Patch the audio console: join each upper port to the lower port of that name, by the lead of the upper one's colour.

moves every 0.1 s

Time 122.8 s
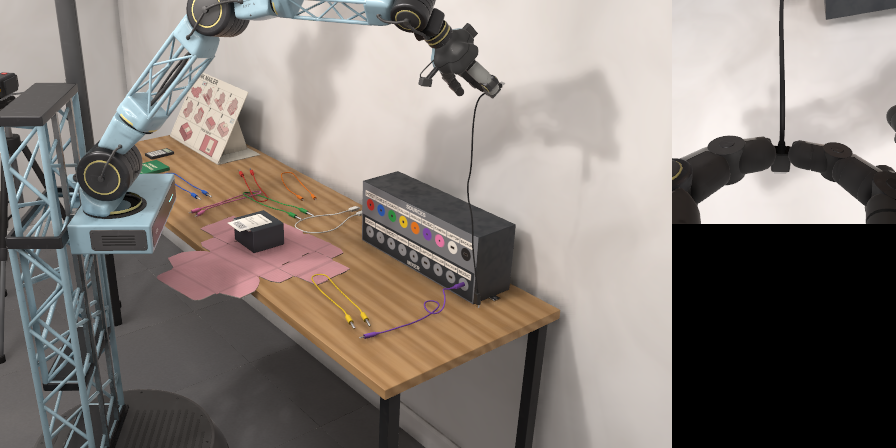C525 R588628695565572525464500593009t500481659i530594676m500514661r470595676e436587720

hold
hold
hold
hold
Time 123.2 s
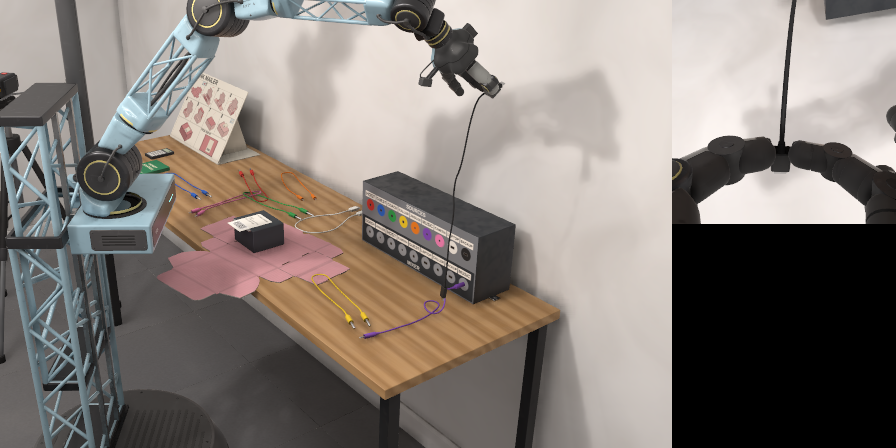C525 R588628695565572525464500593009t500481659i530594676m500514661r470595676e436587720

hold
hold
Rm500469479
hold
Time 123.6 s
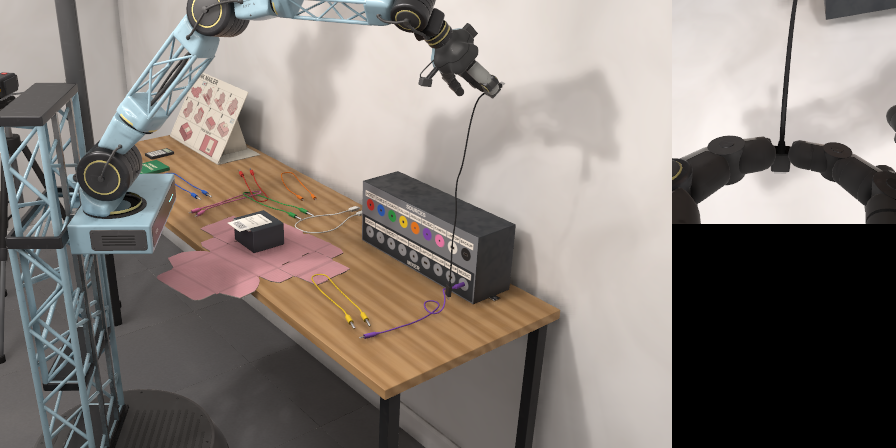C525 R588628695565572525464500593009t500481659i530594676m500514661r470595676e436587720

hold
hold
hold
hold
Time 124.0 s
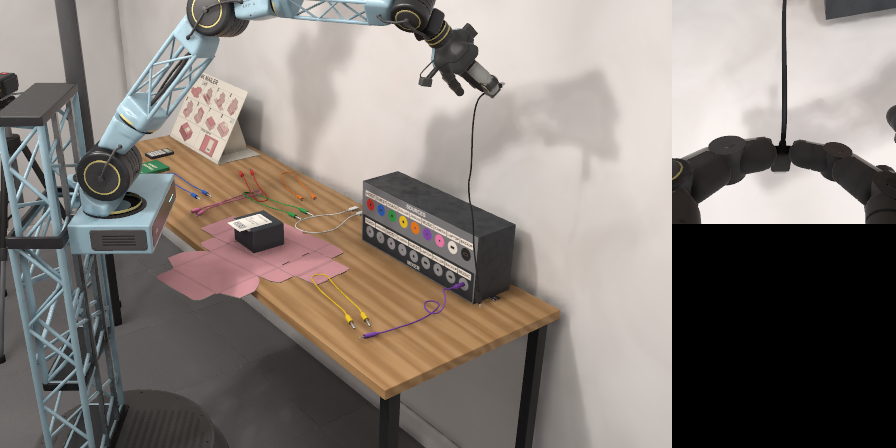C525 R588628695565572525464500593009t500482659i530594676m500514662r470595676e436587720

hold
hold
hold
Rm500468476
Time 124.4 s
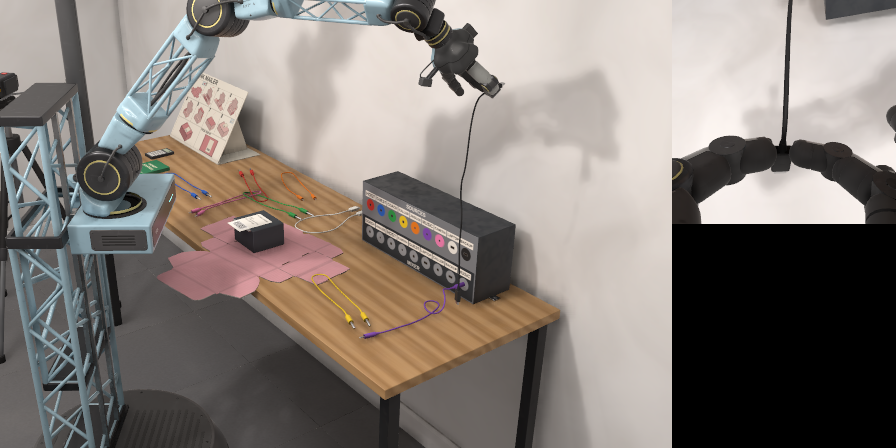C525 R588628695565572525464500593009t500482659i530594676m500514662r470595676e436587720

hold
hold
R501502499
R503505497
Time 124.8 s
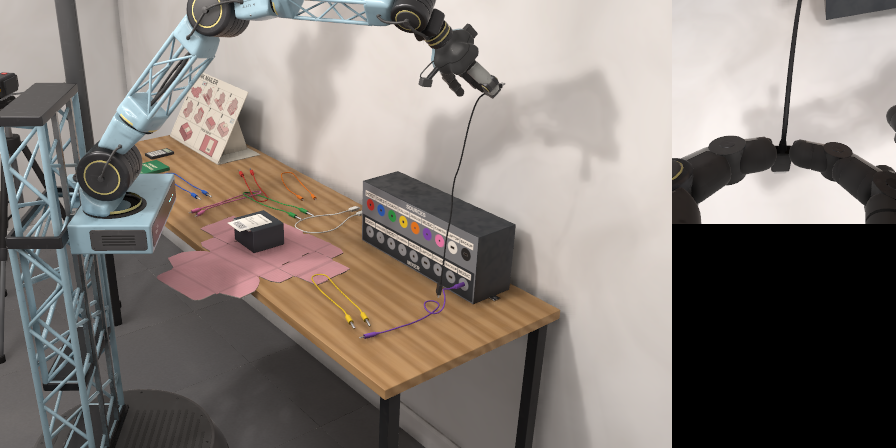C525 R589628695565572525464500593009t500482659i530594676m500514662r470595676e436587720

R506510494
R509515492
R512520490e515512496
R514523488
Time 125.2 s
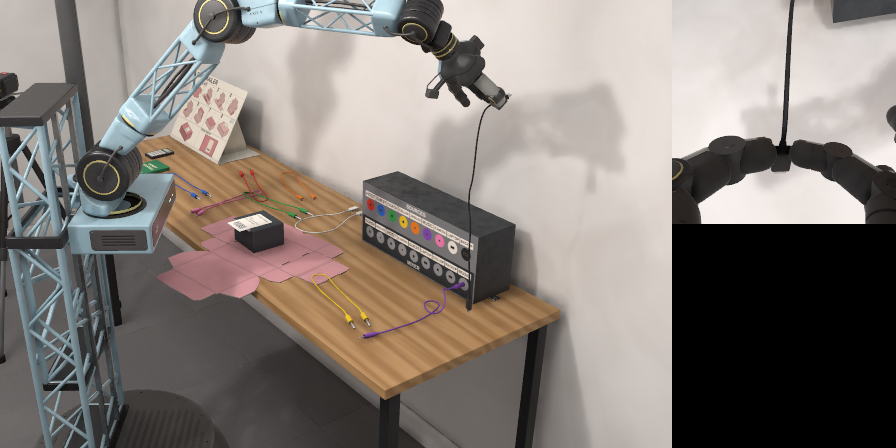C525 R593635691565572525464500593009t500482659i530594676m500514662r470595676e440591718

R512525487
R508523486
R501521488
R497519490
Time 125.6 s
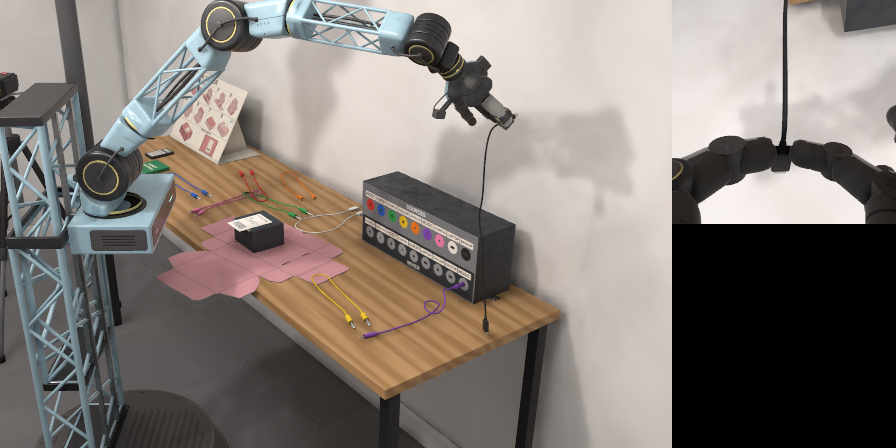C525 R595645686565572525464500593009t500482659i530594676m500514662r470595676e444595715

R491519490
R487519489500500501500
R482521489500499502500
R480523488499498503500
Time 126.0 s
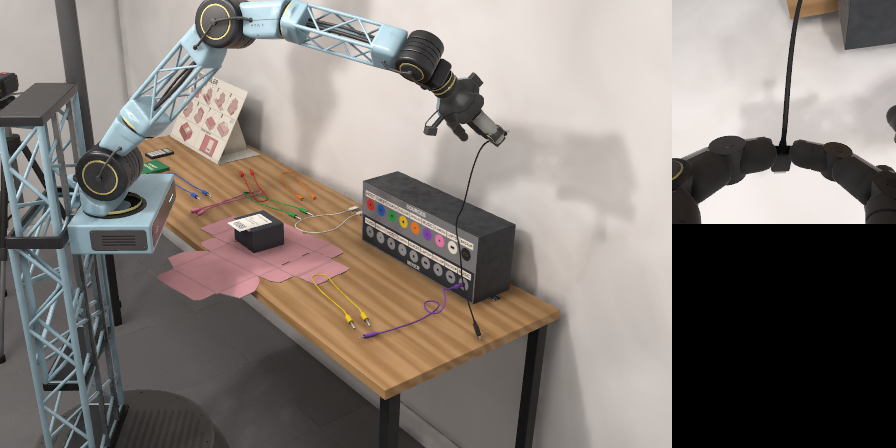C525 R590653682564573526463500593009t500482659i530594676m500514662r470595676e442593714

R477526486498497503500e494495497
R475526484498496504500e495496496
R474527484498496504500e495496495
R473528484498496505500
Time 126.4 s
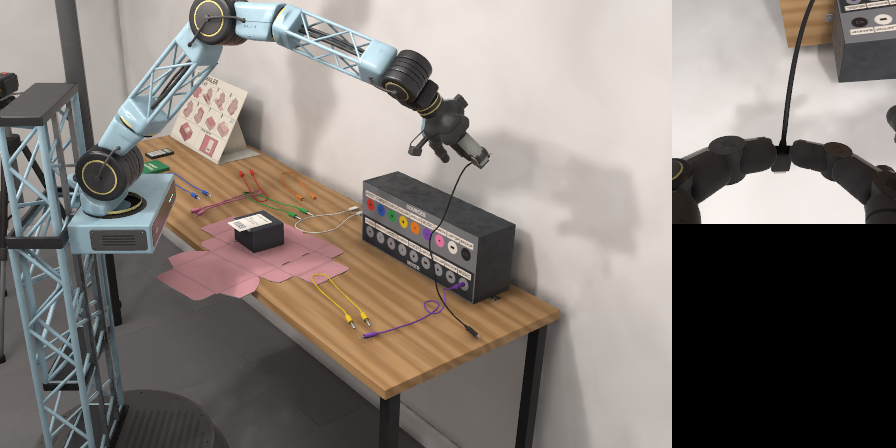C525 R579664675559576527458500591009t500482659i530594676m500514662r470595676e439590712

R472529485498496505500
R472529486498496505500
R472531488498496505500
R471532493498496505500
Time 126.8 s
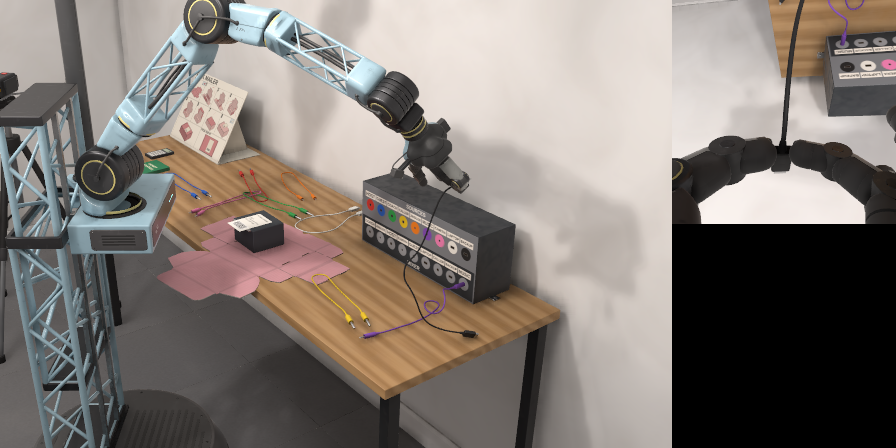C525 R569675670553580528454500589009t500482659i530594676m500514662r470595676e436589709

R469534498498496504500
R467536503498496504500e486491489
R467538506498496505500e481491479
R468538507497496505500e480492475
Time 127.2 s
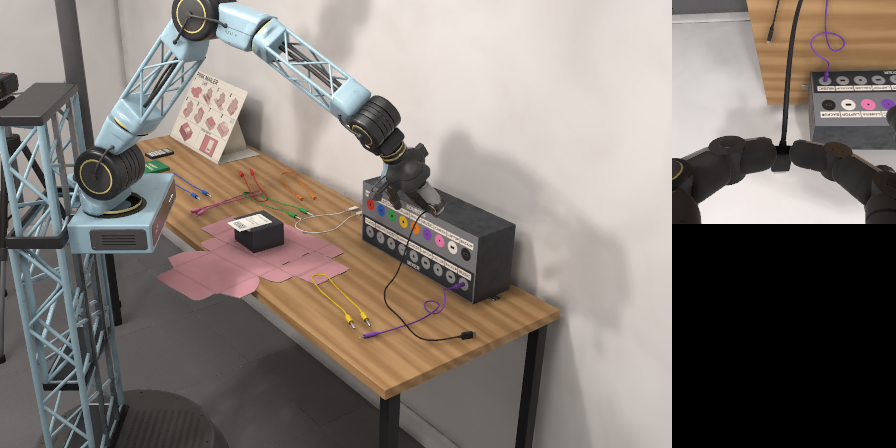C525 R556690671547584528449500586009t500482659i530594676m500514662r470595676e431586704

R471538512497497505500e486496481
R477538518498497505500t500521486m500467475e494499489
R484540525498496506500e501504490
R490541530498496506500e505507487
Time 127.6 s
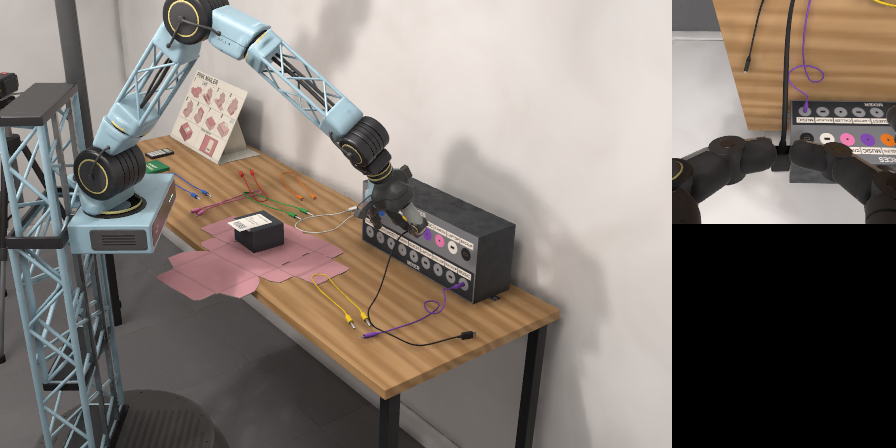C525 R545708680539588527444499583009t500482659i530594676m500514662r470595676e427585698

R495542534498497506500e508510486
R498542536498497506500e512513486
R500541537498497505500e515516487
R502540535498497504500e519516494
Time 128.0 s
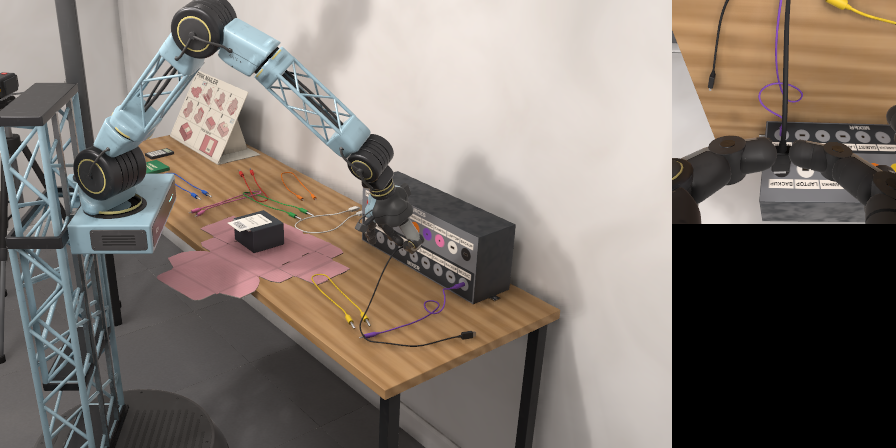C525 R544726694531591526441498580009t500482659i530594676m500514662r470595676e432590692

R505537532499498503500
R509536530
R512534526500499501500
R514532524500499501500
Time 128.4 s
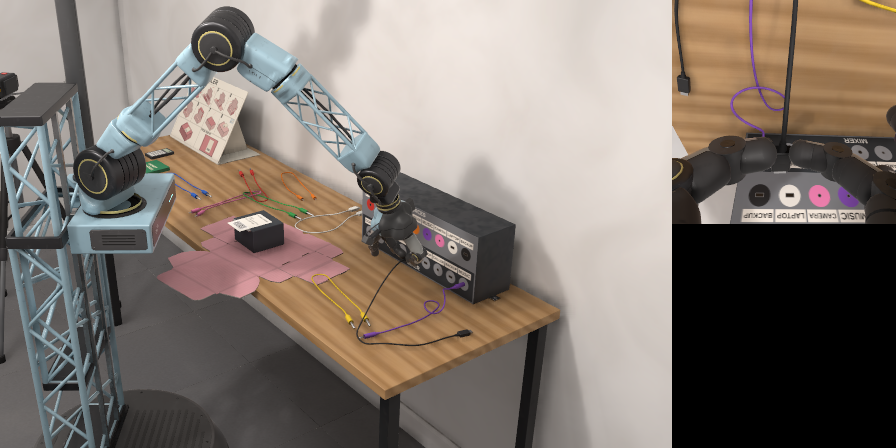C525 R547739705528592526439497579009t500482659i530594676m500514662r470595676e441598694

R517531523
R517532523
R517531522
R516531521
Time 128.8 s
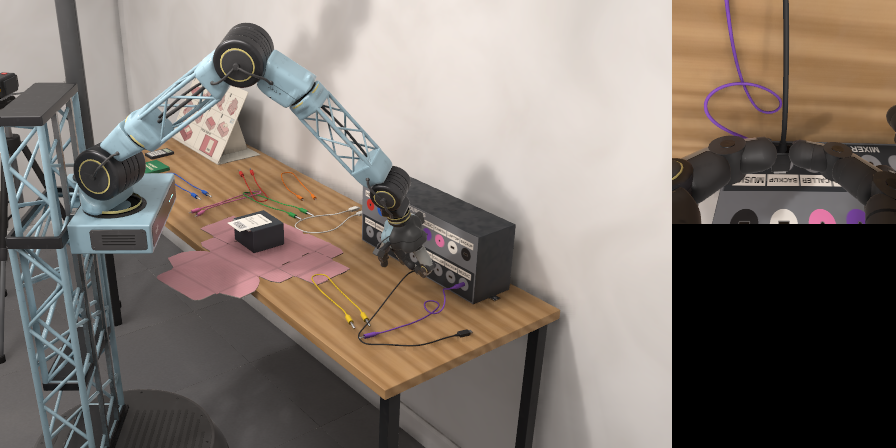C525 R555753715527593526439496579009t500482659i530594676m500514662r470595676e452607697

R515528520e521521513
R513524517e517518513
R509517513e512513509
R506512509e508509504
